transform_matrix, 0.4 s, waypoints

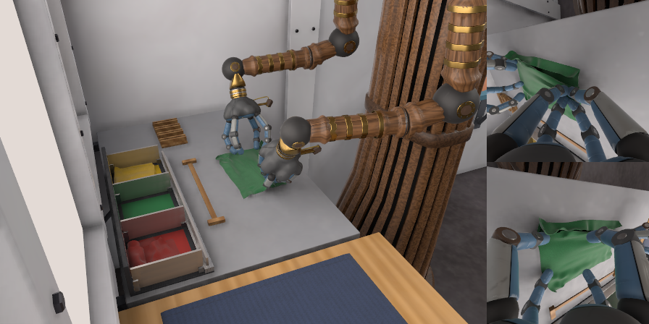R 416 -189 38, 0 51 -86, 71 60 36, 101, tips 0 -60 176, 62 0 178, 0 61 178, -60 -1 177. L 416 13 40, -1 -53 -85, -70 61 -37, 1, tips 0 10 180, 11 1 182, -1 -11 181, -13 -4 179. Base. Camera 866 999 794, -28 -79 -54, -94 35 -2
right matrix: -0.701 0.714 0.004 0.416 0.614 0.599 0.514 -0.189 0.364 0.363 -0.858 0.038; gripper: 0.101; thumb: 0.000 -0.060 0.176; index: 0.062 0.000 0.178; middle: 0.000 0.061 0.178; ring: -0.060 -0.001 0.177
left matrix: -0.717 -0.697 -0.014 0.416 -0.584 0.611 -0.535 0.013 0.381 -0.375 -0.845 0.040; gripper: 0.001; thumb: 0.000 0.010 0.180; index: 0.011 0.001 0.182; middle: -0.001 -0.011 0.181; ring: -0.013 -0.004 0.179
base: 0.000 0.000 0.000

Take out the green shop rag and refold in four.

right matrix: -0.699 0.715 0.007 0.414 0.607 0.588 0.535 -0.182 0.379 0.379 -0.845 0.031; gripper: 0.083; thumb: 0.000 -0.053 0.177; index: 0.049 0.000 0.176; middle: 0.000 0.049 0.176; ring: -0.050 0.000 0.177
left matrix: -0.716 -0.698 -0.014 0.417 -0.586 0.612 -0.532 0.015 0.380 -0.373 -0.847 0.041; gripper: 0.000; thumb: 0.000 0.001 0.175; index: -0.006 0.000 0.172; middle: 0.000 0.004 0.173; ring: -0.003 0.000 0.173
